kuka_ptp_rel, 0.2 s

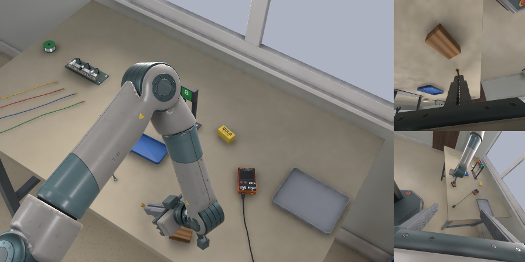R joints 78 24 -48 88 -72 89 -57, 616 6 336, -16 73 -66, 87 42 26, 128. L joints -63 139 21 123 -89 81 10, 369 484 46, -38 59 -71, -84 -54 0, 3. Torso joints 627. Camera 229 -194 1257, 22 59 -78, 96 -28 6

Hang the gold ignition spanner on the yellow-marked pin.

R: PTP_REL {A1 0.00, A2 0.02, A3 0.00, A4 0.06, A5 0.00, A6 -0.01, A7 0.04}
L: PTP_REL {A1 2.00, A2 -0.98, A3 -0.44, A4 0.97, A5 -0.11, A6 0.27, A7 0.94}
L: GRIP(0.0)
